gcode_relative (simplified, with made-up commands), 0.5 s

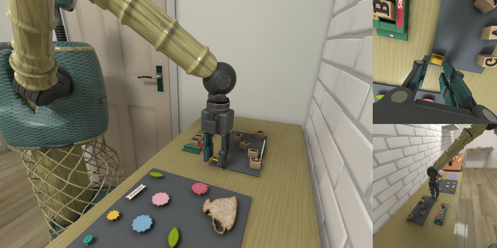R 769 -410 42, 0 0 -100, 90 -43 0, 34. Base. Camera 739 -929 355, -10 92 -38, 99 11 -1

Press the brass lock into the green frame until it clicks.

G91 G1 X0.0 Y-0.2 Z0.3 A0.0 B0.0 C0.0 S0.0
